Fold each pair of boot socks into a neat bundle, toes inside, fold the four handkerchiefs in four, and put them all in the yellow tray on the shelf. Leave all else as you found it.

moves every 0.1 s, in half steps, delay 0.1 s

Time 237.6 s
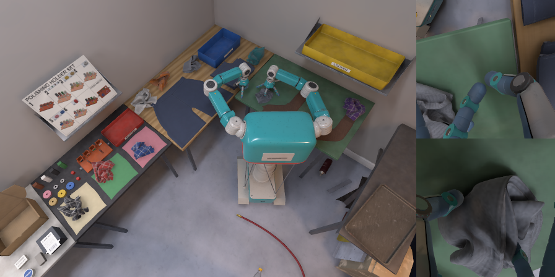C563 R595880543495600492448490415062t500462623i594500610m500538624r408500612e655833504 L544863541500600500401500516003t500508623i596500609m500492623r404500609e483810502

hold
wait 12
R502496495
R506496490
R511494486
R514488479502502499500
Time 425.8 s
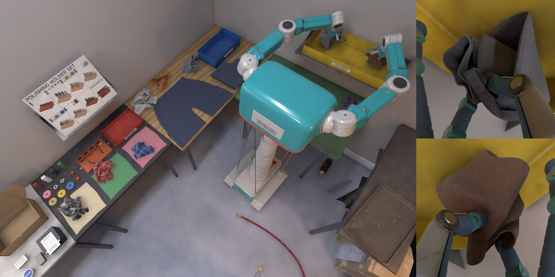C563 R743769514537583542554445563006t500493621i575500622m500513624r425500622e703731422 L687769563537583542445555437002t500505622i575500622m500490622r416500618e596729529

R494506492498500501500 L495508494498500501500
R494506492496500502500 L495506494498500501500
R495506494 L495506494498500501500
R495506494498500501500 L495506494496500502500
R495506494496500502500 L495506494496500502500
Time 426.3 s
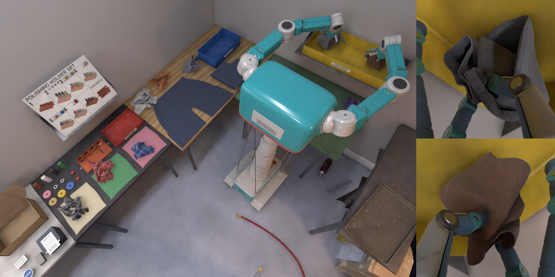C563 R742772512535585540555447564006t500493621i575500622m500513624r425500622e704733421 L685772562535585540444553436002t500505622i575500622m500490622r416500618e595730530

R494506492 L494504492497500504500
R492504493497500504500e500494496 L494504492
R494506492497500504500 L494504492496500502500
R495504494496500502500 L492504493496500502500
R494504492496500502500 L493504495497498504500
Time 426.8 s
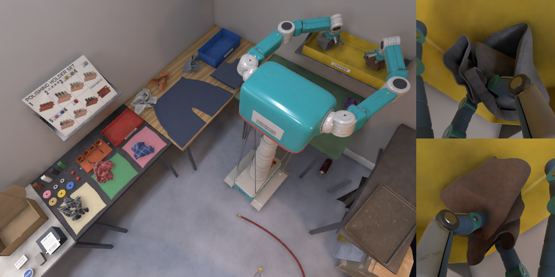C563 R741775511533587537557450566006t500493621i575500622m500513624r425500622e704732421 L684775560533587537443550435002t500505622i575500622m500490622r416500618e595731530

R492504493497500504500 L494506492497500504500
R494504492497500504500 L494504492496500502500
R494506492 L492504493496500502500
R492506493496500502500 L492506493
R491504491496500502500 L492506493497500504500
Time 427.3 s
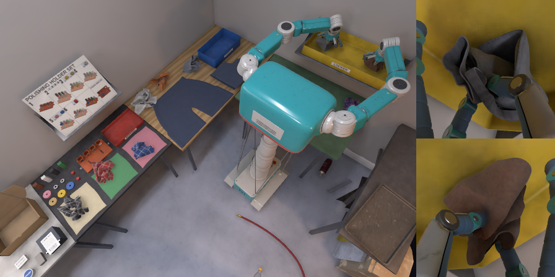C563 R739777509531588535558453567007t500493621i575500622m500513624r425500622e704733420 L683777559531589535442546433002t500505622i575500622m500490622r416500618e595732530

R491504491497500504500 L492504493497500504500
R493504490497500504500 L493502490496500502500
R494502492496500502500 L493504490496500502500
R492502493496500502500 L492504493497500504500
R492504493496500504500 L492504493497500504500
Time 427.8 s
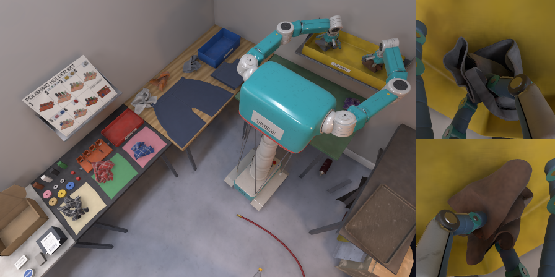C563 R738779507528590532559457568007t500493621i575500622m500513624r425500622e705734420 L681779557528590532441543432002t500505622i575500622m500490622r416500618e594733531

R493504490496500504500 L493504490496500504500
R493502490496500504500 L493502490495500503500
R493502490 L493502490495500503500
R491502491495500503500 L491502491496500504500
R491504491495498503500 L491502491496500504500
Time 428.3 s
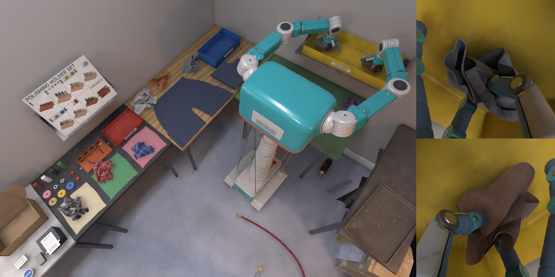C563 R736780505525592529561462570007t500492621i575500622m500512624r425500622e705734420 L679781555525593528439538430002t500505622i575500622m500490622r416500618e594733531

R491502491496498504500 L493502490497500504500
R493502490496500504500 L491502491497500504500
R493502490496500504500 L491502491495500503500
R491502491496500502500 L492502493495498503500
R494500492496500502500 L494500492
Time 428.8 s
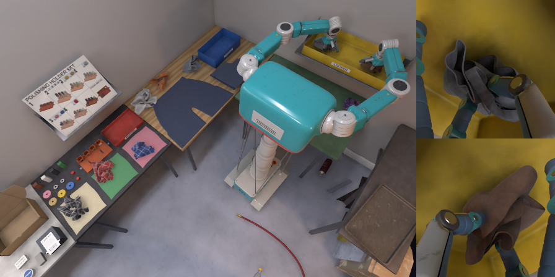C563 R734782504522594525561467571007t500492622i575500622m500512624r425500622e705734420 L678782553522594525438534429002t500505622i575500622m500490622r416500618e594734531

L496498493499500503500
R496498497 L496498497
hold
hold
hold
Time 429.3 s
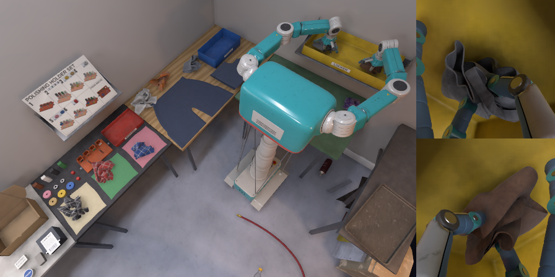C563 R733783503521595523562469572007t500492622i575500622m500512624r425500622e705735420 L677783552520595523438531428002t500505622i575500622m500490622r416500618e594734531

hold
hold
R498498496498500501500 L499498498498500501500
R498500496 L496500497
R496502497497502504500 L497502495496500502500
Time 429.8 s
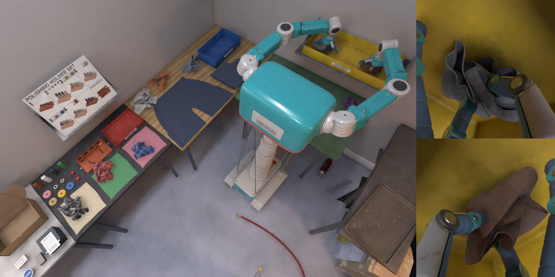C563 R733783502520595523562470572007t500492622i575500622m500512624r425500622e705735420 L677783552520595523438530428002t500505622i575500622m500490622r416500618e595734531

R496504496495502507500 L495504494493500504500
R496504496495500507500 L495506494494502505500
R497504495496500504500 L496504496496500504500
R498502496496500502500 Lm500532474
L499498498498500501500
